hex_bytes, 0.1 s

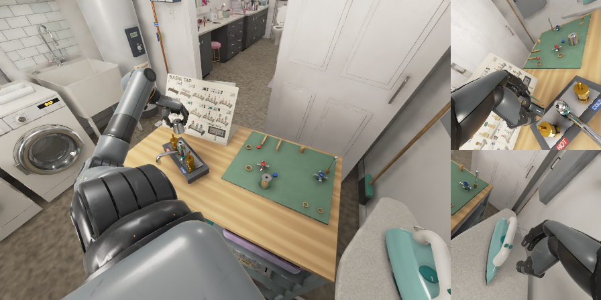R 525 437 9, 0 100 0, 69 0 73, 34, tips 17 21 123, 26 72 125, 6 72 125, -15 72 121. L -209 470 636, 2 100 1, -92 2 -39, 38, tips 17 -19 123, 26 -73 125, 6 -75 124, -13 -42 57. Base. Head 54 45. Camera 1546, 0 71 71, 100 0 0

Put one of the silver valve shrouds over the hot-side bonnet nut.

800800800800800800A3E8008008008008008008008008008008008007C687082D800800800C1F800800800800800800800800800800800800800800800800800
